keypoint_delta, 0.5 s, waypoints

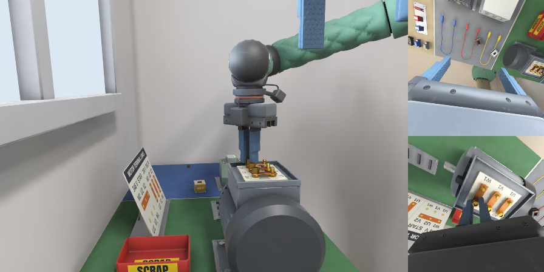R 96 159 648, 0 100 0, 69 0 -73, 14. L 104 -42 221, 0 100 0, -11 0 99, 110. Base. Camera 389, 0 16 99, 100 3 0

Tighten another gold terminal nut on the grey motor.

R501501500513499492484499506 L500500500500500500500500500 B500500500
